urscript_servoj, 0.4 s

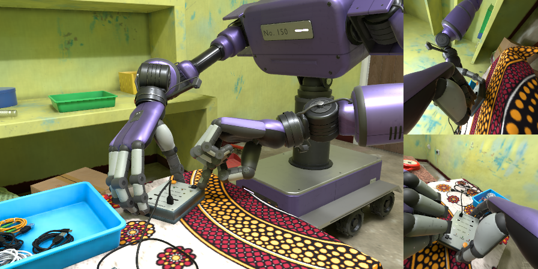R joints 85 -1 -64 67 47 -61 39, 920 237 36, -14 27 -95, 89 45 0, 144, tips 26 -2 218, 37 169 219, 7 169 219, -22 165 213, -49 167 187. L joints 62 67 -65 122 1 -19 35, 826 293 57, 67 -11 -73, -40 78 -48, 0, tips 37 -77 141, 31 -81 217, 10 -76 130, -17 -71 116, -39 -68 105. Torso joints 78. Camera 1246 933 393, -53 -81 -26, -83 55 -2
servoj([1.4864, -0.0218, -1.1252, 1.1736, 0.8158, -1.0565, 0.6824]) # right
rq_move(36) # right
set_thumb([0.026, -0.002, 0.218]) # right
set_index([0.037, 0.169, 0.219]) # right
set_middle([0.007, 0.169, 0.219]) # right
set_ring([-0.022, 0.165, 0.213]) # right
set_little([-0.049, 0.167, 0.187]) # right
servoj([1.0882, 1.1675, -1.1288, 2.1300, 0.0210, -0.3303, 0.6098]) # left
rq_move(255) # left
set_thumb([0.037, -0.077, 0.141]) # left
set_index([0.031, -0.081, 0.217]) # left
set_middle([0.010, -0.076, 0.130]) # left
set_ring([-0.017, -0.071, 0.116]) # left
set_little([-0.039, -0.068, 0.105]) # left
set_torso([0.078])

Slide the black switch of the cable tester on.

rq_move(58) # right
set_thumb([0.027, 0.021, 0.220]) # right
set_index([0.036, 0.156, 0.221]) # right
set_middle([0.007, 0.162, 0.219]) # right
set_little([-0.048, 0.167, 0.188]) # right
servoj([1.1029, 1.1489, -1.1394, 2.1240, 0.0308, -0.3439, 0.5986]) # left
set_index([0.030, -0.084, 0.218]) # left
